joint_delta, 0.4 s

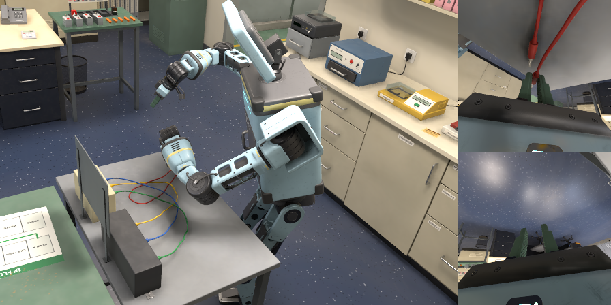R joints 94 74 -85 123 56 -81 75, 464 -398 177, 45 -22 -86, 40 92 -2, 29. L joints 65 5 -71 88 72 -78 -45, 357 -129 46, -23 -46 -86, 89 -46 0, 13. Torso joints 493. Base. Camera 480 1542 1196, -17 -82 -54, -99 13 11

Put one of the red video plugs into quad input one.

L474564528584424526678487
